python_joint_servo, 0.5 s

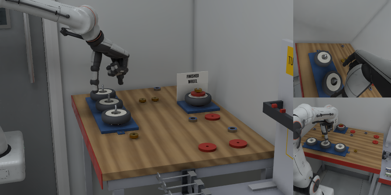R joints 1 -13 122 18 52 -68, 513 93 116, -1 0 -100, 80 59 0, 78, tips 21 -2 177, 21 134 178, 9 61 105, -14 58 90, -31 56 82. Torso joints 383. Base. Camera 220 -1579 590, 24 92 -30, 97 -26 -2
arm.servo_j([0.013, -0.224, 2.133, 0.310, 0.906, -1.193])
arm.gripper.move(0.078)
arm.move_thumb(0.021, -0.002, 0.177)
arm.move_index(0.021, 0.134, 0.178)
arm.move_middle(0.009, 0.061, 0.105)
arm.move_ring(-0.014, 0.058, 0.090)
arm.move_little(-0.031, 0.056, 0.082)
torso.move(0.383)
base.move(0.000, 0.000, 0.000)

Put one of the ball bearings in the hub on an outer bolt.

arm.servo_j([-0.060, -0.143, 2.036, 0.261, 0.877, -1.054])
arm.gripper.move(0.057)
arm.move_thumb(0.021, 0.014, 0.177)
arm.move_index(0.021, 0.118, 0.178)
arm.move_ring(-0.014, 0.057, 0.094)
arm.move_little(-0.030, 0.056, 0.084)
